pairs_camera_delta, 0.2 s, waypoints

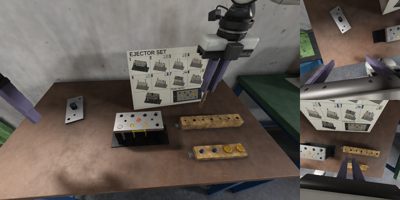R 201 -43 417, 1 71 71, 100 -6 4, 17. L -374 46 318, 0 71 71, 100 0 0, 128. Base. Camera 507, 0 -71 -71

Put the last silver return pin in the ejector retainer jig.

R: position x=-100 y=+7 z=-7 rotation rx=+0.0 ry=-0.3 rz=+0.6 grip=-17 | L: position x=+0 y=+0 z=+0 | base forward=+0 left=+0 turn_left=+0.0
